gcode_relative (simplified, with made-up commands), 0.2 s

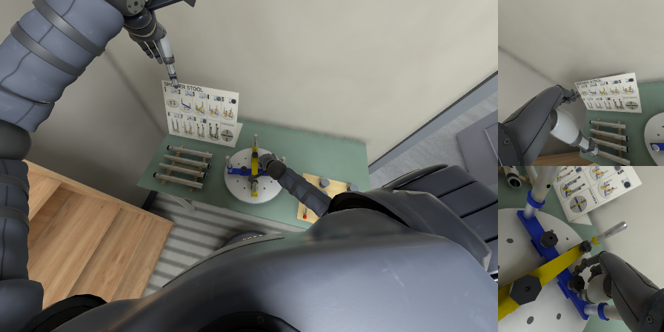R 440 -234 72, 1 -17 -98, 100 1 1, 8, tips 1 31 125, 30 62 126, 7 45 70, -10 42 62, -21 41 56. L 603 24 539, 0 0 -100, -100 0 0, 96, tips 15 12 123, 21 -106 124, 4 -106 125, -13 -107 122, -28 -104 102. Base. Head -20 62. Camera 111 -23 820, 44 -16 -88, -34 -94 0

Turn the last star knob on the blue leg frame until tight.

T1 G91 G1 X0.0 Y0.0 Z0.0 A0.0 B0.0 C0.0 S0.0
T1 M100 (thumb) 2.4 1.3 -1.8
T1 M100 (index) -1.3 -0.1 -1.5
